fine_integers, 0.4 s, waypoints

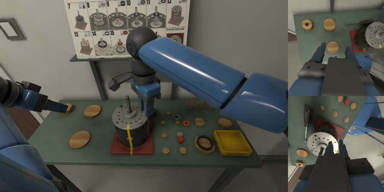R 430 132 984, 0 -1 -100, -88 -48 0, 22. L 452 445 1010, 53 -22 -82, -39 -92 0, 66. Base. Camera 105 140 1314, 77 -1 -64, -5 -100 -5
43029,13242,98435,27008,-15927,94,2164,45242,44464,101022,28327,-5716,8904,6600,0,0,0

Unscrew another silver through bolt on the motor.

42515,15576,95490,26577,-16768,37,2164,45252,44441,101028,28320,-5720,8908,6600,16,17,0
